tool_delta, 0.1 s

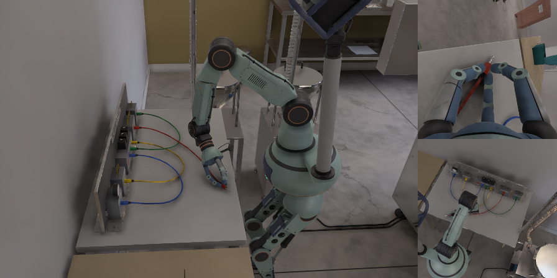R 75 986 1132, 39 54 -74, -64 -42 -64, 13, tips 0 -13 149, 13 8 146, -11 9 150. Base. Camera 1856, 1 57 82, 100 -2 0

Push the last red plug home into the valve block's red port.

R507504495500500500487t500506498i500500500m505492496 B500500500
